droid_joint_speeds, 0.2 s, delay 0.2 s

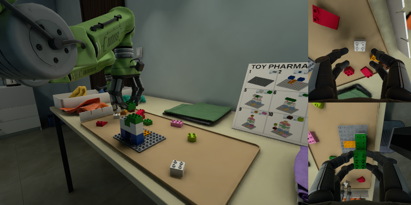R joints -32 -23 59 79 115 153 -36, 382 -10 907, 0 -1 -100, -100 -6 0, 24, tips 18 -19 146, 18 21 147, -18 21 146, -18 -20 146. L joints 9 -8 27 86 48 -123 -86, 476 242 817, 12 -7 -99, 50 87 0, 54, tips 18 35 147, 18 -35 146, -18 -35 147, -18 35 147. Torso joints 748. Base. Camera 118 -455 1031, 63 74 -24, 75 -66 -3

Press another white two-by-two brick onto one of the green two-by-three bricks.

[-0.01, 0.07, -0.19, 0.05, 0.14, -0.17, 0.15, 0.92, 0.000, 0.000, 0.000, 0.000, 0.000, 0.000, 0.000, 0.000, 0.000, 0.000, 0.000, 0.000, 0.00, 0.00, 0.00, 0.00, 0.00, 0.00, 0.00, 0.57, 0.000, 0.000, 0.000, 0.000, 0.000, 0.000, 0.000, 0.000, 0.000, 0.000, 0.000, 0.000, 0.000, 0.000, 0.000, 0.00]
